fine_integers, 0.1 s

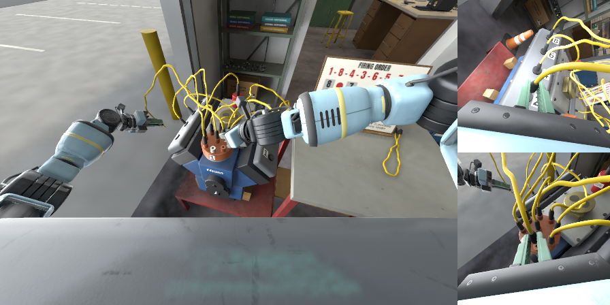R 502 13 1027, 55 53 -64, 70 -72 0, 14. L 683 340 924, 62 -53 -57, -2 -75 67, 15. Base. Head 0 52. Camera 112 0 1418, 62 0 -79, 0 -100 0
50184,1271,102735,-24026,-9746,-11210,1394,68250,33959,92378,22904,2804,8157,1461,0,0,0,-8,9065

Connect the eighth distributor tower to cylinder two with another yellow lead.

50202,1220,100788,-24021,-9733,-11231,0,67761,32077,90021,22905,2810,8160,48,-7,-13,0,-3,9067
